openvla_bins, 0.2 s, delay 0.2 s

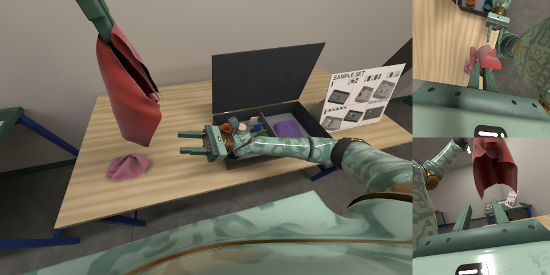R -66 14 394, -91 -4 -41, -22 -80 56, 45. L -149 -164 209, 14 54 83, 22 80 -56, 9. Base. Head -14 55. Camera 606, 0 -57 -82

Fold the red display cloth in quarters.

128 128 128 128 128 128 104 129 127 128 127 129 128 12 128 128 128 128 128
